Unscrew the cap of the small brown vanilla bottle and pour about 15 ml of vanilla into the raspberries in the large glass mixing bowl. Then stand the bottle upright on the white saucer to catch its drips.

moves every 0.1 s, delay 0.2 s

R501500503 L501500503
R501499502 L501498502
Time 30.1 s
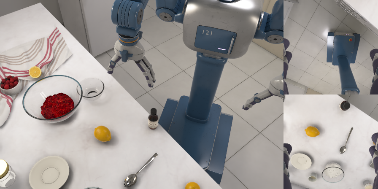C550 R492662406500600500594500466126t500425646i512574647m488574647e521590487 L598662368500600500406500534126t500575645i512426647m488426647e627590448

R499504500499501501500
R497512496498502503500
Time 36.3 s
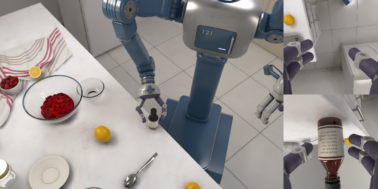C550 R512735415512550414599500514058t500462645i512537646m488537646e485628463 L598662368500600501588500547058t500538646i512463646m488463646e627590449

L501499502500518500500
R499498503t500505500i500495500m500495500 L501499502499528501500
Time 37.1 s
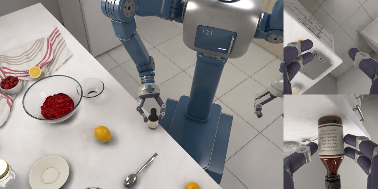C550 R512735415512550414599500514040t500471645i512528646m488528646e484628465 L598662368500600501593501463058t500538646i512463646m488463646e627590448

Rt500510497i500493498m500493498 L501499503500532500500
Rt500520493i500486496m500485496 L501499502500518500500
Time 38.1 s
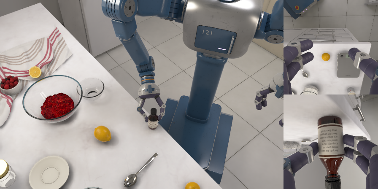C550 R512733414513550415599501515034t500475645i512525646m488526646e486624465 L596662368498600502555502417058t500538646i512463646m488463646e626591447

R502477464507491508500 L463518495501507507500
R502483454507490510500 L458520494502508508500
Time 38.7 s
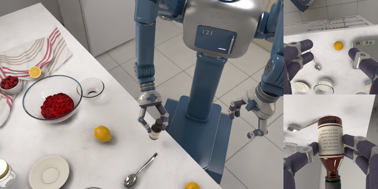C550 R514723389519565426592515536034t500475645i512525646m488526646e518608461 L572674363485599506542512410058t500538646i512463646m488463646e612600438

R508497463504493508500 L453523498501509510500
R508499472503495506500 L454523498501509510500
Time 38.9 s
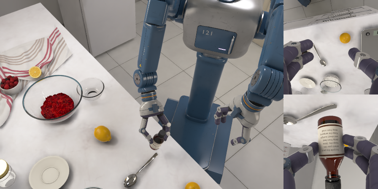C550 R516722378518569430588520543034t500475645i512525646m488526646e525610458 L562679361479597508535515407058t500538646i512463646m488463646e607605433

R506500482502496505500 L456523499501508510500
R504499490 L460524502501507510500
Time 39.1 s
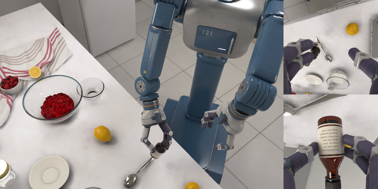C550 R517722370517573433585523547034t500475645i512525646m488526646e528612456 L552684360474596511528518406058t500538646i512463646m488463646e602611429

R503500497500499501500 L468522505502506508500
L476518506501505506500
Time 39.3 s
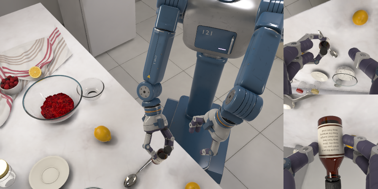C550 R518722365516574435583525550034t500475645i512525646m488526646e529614455 L542690359468594513521521404058t500538646i512463646m488463646e599618426

L484513507501504505500
R503499505 L493509508
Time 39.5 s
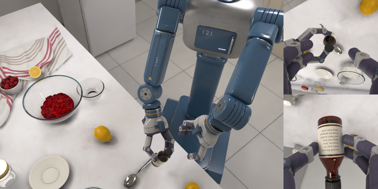C550 R518722364516574435583526550034t500475645i512525646m488526646e529614454 L535694359465592516516523404058t500538646i512463646m488463646e596623423

L500507509501501501500
hold
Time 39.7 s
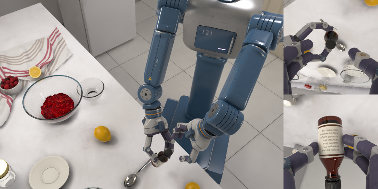C550 R518722364516574435583526550034t500475645i512525646m488526646e529614454 L531696359462591517513523404058t500538646i512463646m488463646e596626422

L505505510502500500500
hold
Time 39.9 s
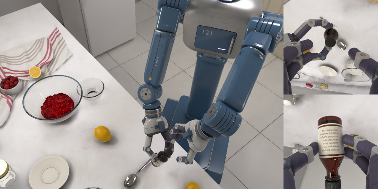C550 R518722364516574435583526550034t500475645i512525646m488526646e529614454 L530696359461591516512523403058t500538646i512463646m488463646e595626422

hold
hold
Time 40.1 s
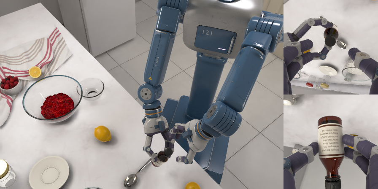C550 R518722364516574435583526550034t500475645i512525646m488526646e529614454 L530696358461590516512523403058t500538646i512463646m488463646e596626422

R503500504
R504500504
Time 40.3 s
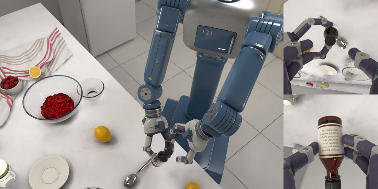C550 R518722364516574435583526550034t500475645i512525646m488526646e529614454 L530696358461590516512523403058t500538646i512463646m488463646e596626422

hold
hold
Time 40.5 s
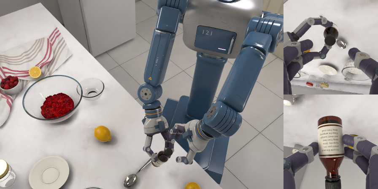C550 R518722364516574435583526550034t500475645i512525646m488526646e529614454 L530696358461590516512523403058t500538646i512463646m488463646e596626422

hold
L504510511t500495500i500505500m500505500
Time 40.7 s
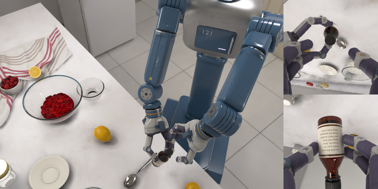C550 R518722364516574435583526550034t500475645i512525646m488526646e529614454 L530696358461590516512523403058t500538646i512463646m488463646e596626422

L503514512501500498500
L500520513500499498500t500495500i500505500m500505500
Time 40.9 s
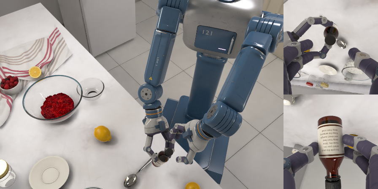C550 R518722364516574435583526550034t500475645i512525646m488526646e529614454 L530696358461590516512523403057t500538646i512464646m488464646e595626422

R502500504 L497524514500499498500t500495500i500505500m500505500
L496524514500500498500t500495500i500505500m500505500
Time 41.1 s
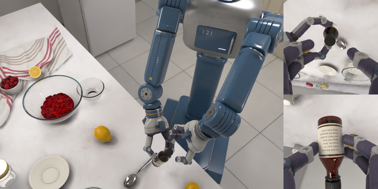C550 R518722364516574435583526550034t500475645i512525646m488526646e529614454 L529698359461591515512521403050t500534646i512467647m488467647e594627423

L497521513500500498500t500494500i500505500m500505500
L499516511500500499500t500494500i500505500m500505500
